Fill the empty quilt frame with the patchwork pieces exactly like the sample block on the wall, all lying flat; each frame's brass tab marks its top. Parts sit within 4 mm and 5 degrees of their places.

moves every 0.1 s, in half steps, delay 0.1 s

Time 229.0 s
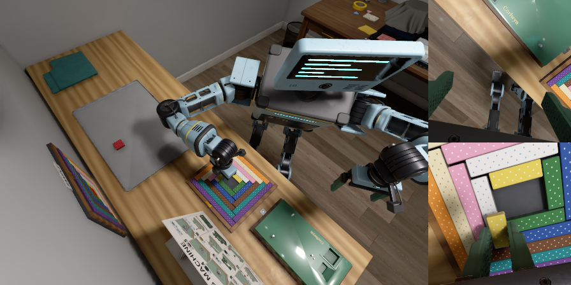C557 R515724351500600501567501426021e459682400 L613666312500600500403500524110e683633337

R524512498
R508506497
R502502500
R500500500
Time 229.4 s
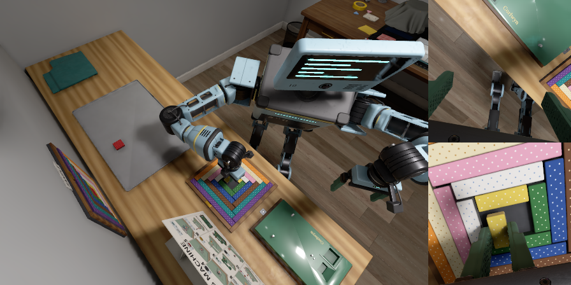C557 R522726351500600501569501428021e462684395 L613666312500600500403500524110e683633337

hold
R500502500
R500508500
R498514498498500500500
R498522498
R500526500
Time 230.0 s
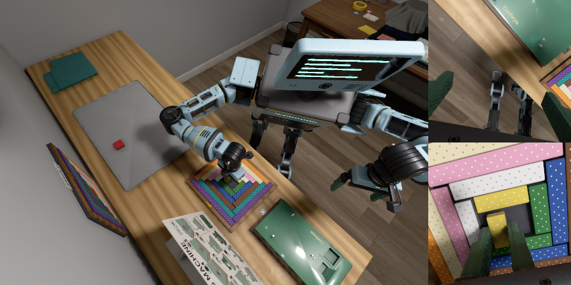C557 R522728350500600500569501428021e462685396 L613666312500600500403500524110e683633337

R500518500
R500506500
hold
hold
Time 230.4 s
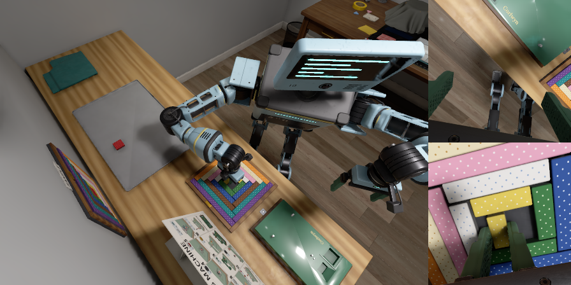C557 R522731350500600500569500428021e461686396 L613666312500600500403500524110e683633337

R500500500500500500510
R500500500500500500507
hold
hold
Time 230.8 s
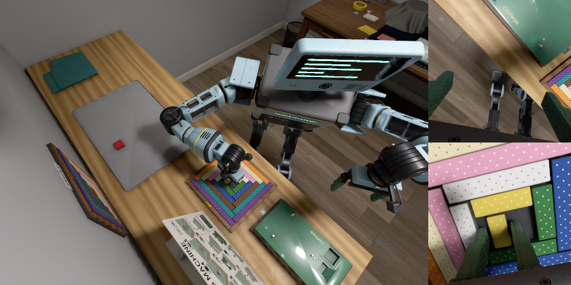C557 R522731350500600500569500428028e461686396 L613666312500600500403500524110e683633337

R500500500502500502500
R502498500511500511500
R502496500521500521500e529478448
R492496507522500523500e523466456
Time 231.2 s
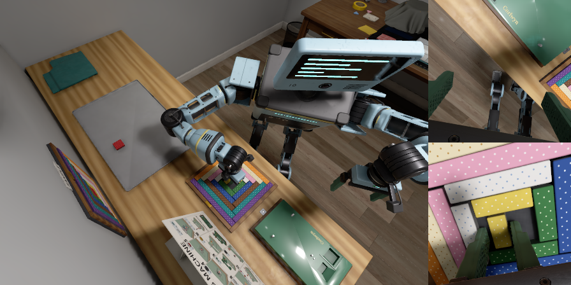C557 R522731351494600505569508428028e463686394 L613666312500600500403500524110e683633337

R483498515517500517500e509462479
R483500517511500509500e500474496
R489500513e494484504
Re496494504
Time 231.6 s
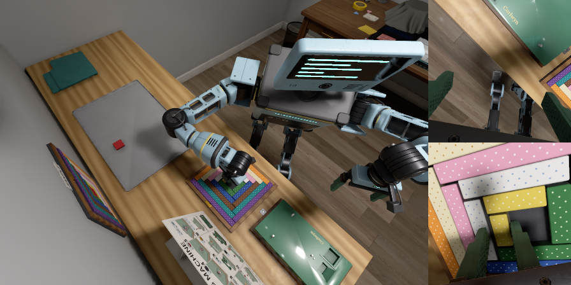C557 R519731353484597516567523430028e465679388 L613666312500600500403500524110e683633337

hold
hold
hold
R507488491491500491522
R511476485483500483500
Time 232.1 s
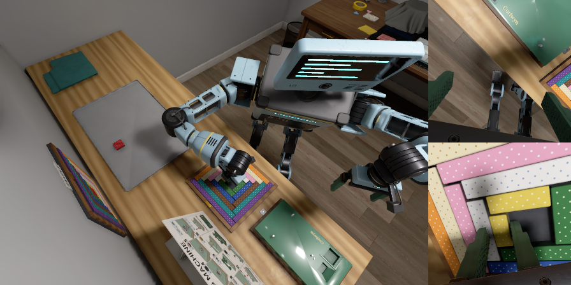C557 R519731354484597516567523430028e465679389 L613666312500600500403500524110e683633337

R495472492481506481500
R470474504483514483500
R441478514487522489500
R421484523494528494500
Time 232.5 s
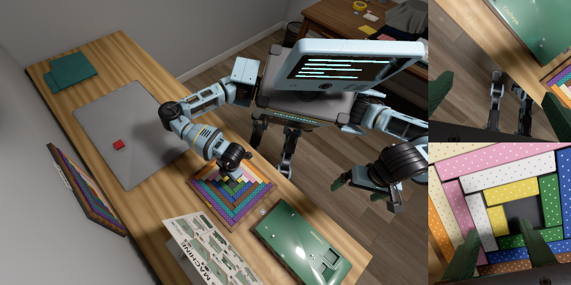C557 R516725353498600503564504423050e457677402 L613666312500600500403500524110e683633337

R408490528498532498500
R400494531500534500500e469486598
R396498533500534500500e477484598
R394500533500536500500
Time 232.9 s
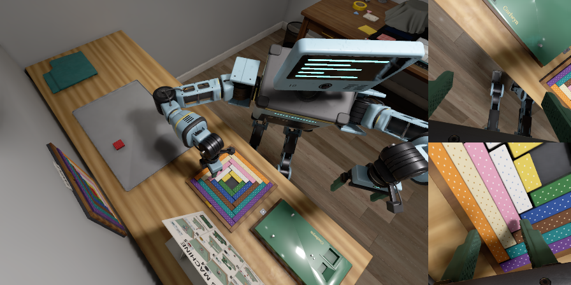C557 R499723358500600501547501412050e452675417 L613666312500600500403500524110e683633337

R396500533500536500500
R396500531500536502500
R396500533500536502500
R396500533500536500500
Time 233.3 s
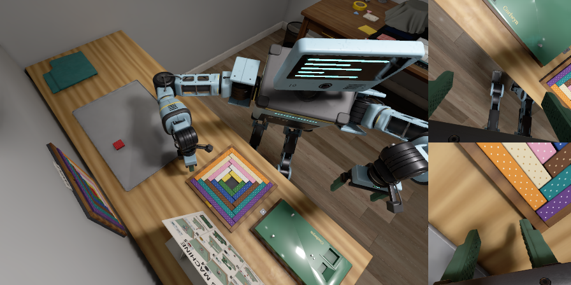C557 R476723365500600501522501402050e450673436 L613666312500600500403500524110e683633337

R396500533500534500500
R396500533500534502500
R396500533500536502500
R398500531500536502500
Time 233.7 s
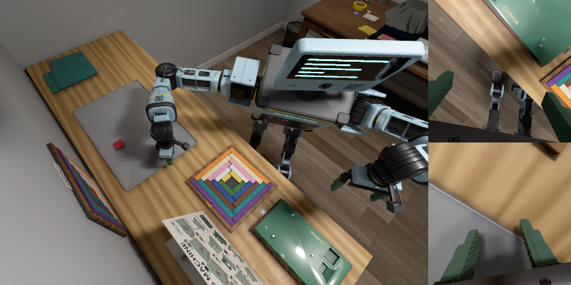C557 R454723373500600501495501400050e450672449 L613666312500600500403500524110e683633337

R398500533502536500500
R396500533500536500500
R396500533500536502500
R398500533500534502500
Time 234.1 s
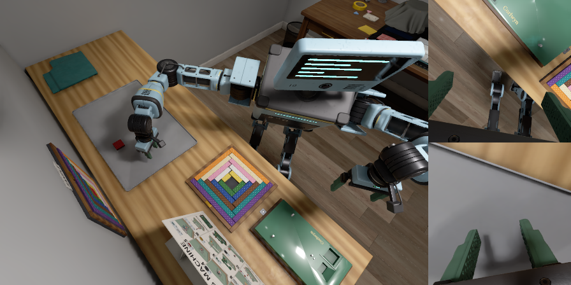C557 R429723381501600501465501406050e451671453 L613666312500600500403500524110e683633337

R398502531500534502500
R398506531500536502500
R398510533500536502500
R402512533500534500500
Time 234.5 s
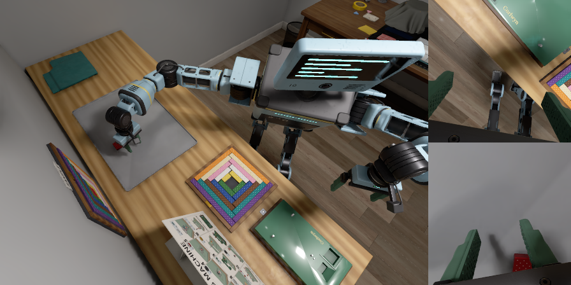C557 R407723388501600501442501419050e451672449 L613666312500600500403500524110e683633337

R414514526500530500500
R433516519500524502500
R459516511500514502500e498500470 Le500500500
R478512505502506502500
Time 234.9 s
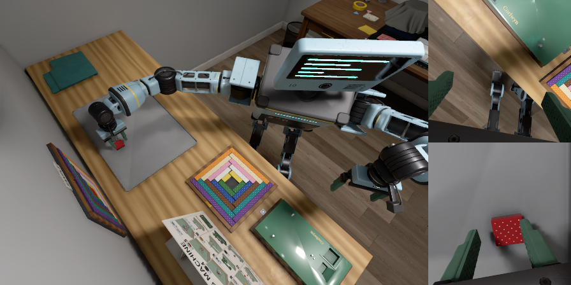C557 R392726393501600500428501431050e450674442 L613666312500600500403500524110e683633337

R490504501500504502500
hold
hold
R500500500
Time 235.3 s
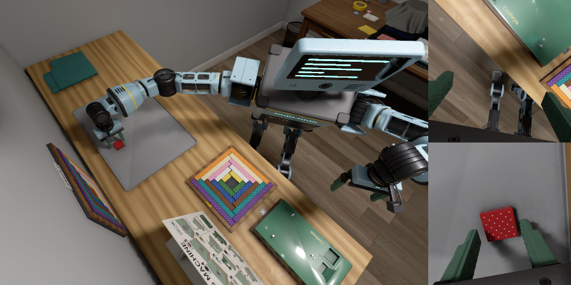C557 R389728394501600500425501434050e450673440 L613666312500600500403500524110e683633337

R500502500
R500512500
R500522500
R500522500
R500516500
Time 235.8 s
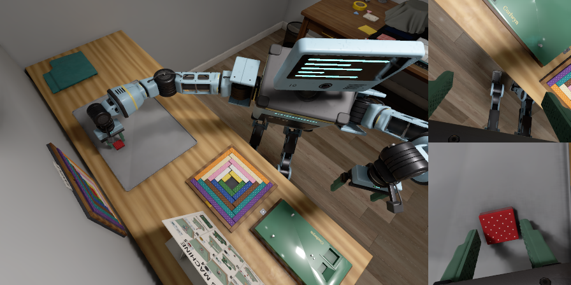C557 R389730394501600500425501434050e450674440 L613666312500600500403500524110e683633337

hold
hold
hold
R500500500502500500487
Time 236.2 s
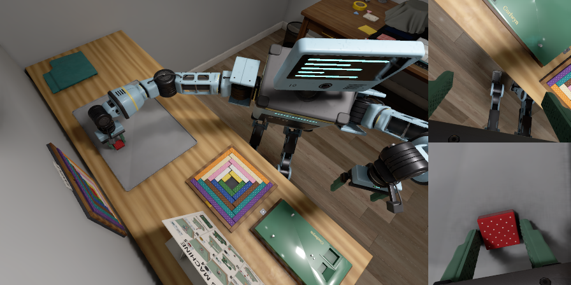C557 R389732394501600500425501434050e450674440 L613666312500600500403500524110e683633337

hold
hold
hold
R500492500500500500492
R500474500
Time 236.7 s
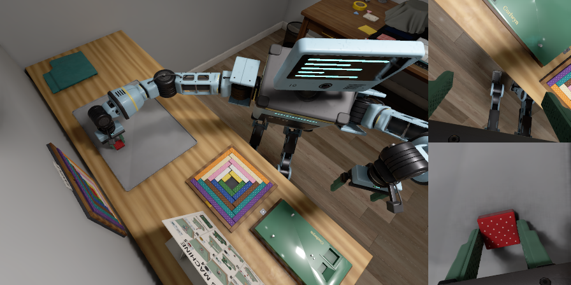C557 R389732394501600501425501434043e450674439 L613666312500600500403500524110e683633337

R510462495
R527460490
R551464482500498500500
R572472475
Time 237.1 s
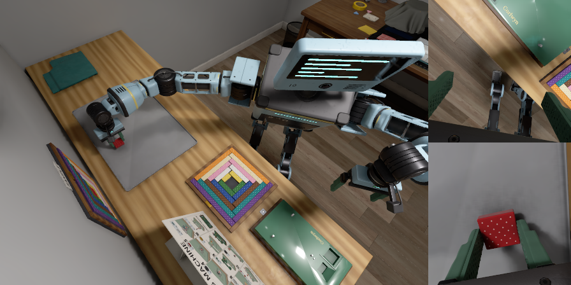C557 R391726393500600501425501434043e450673441 L613666312500600500403500524110e683633337

R590480470
R600488465
R606494465
R608500465498498498500
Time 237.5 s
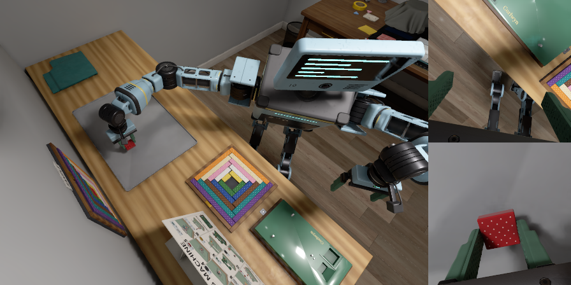C557 R409721387500600501426501433043e451671450 L613666312500600500403500524110e683633337

R608500463
R608500463
R608502463
R608502463
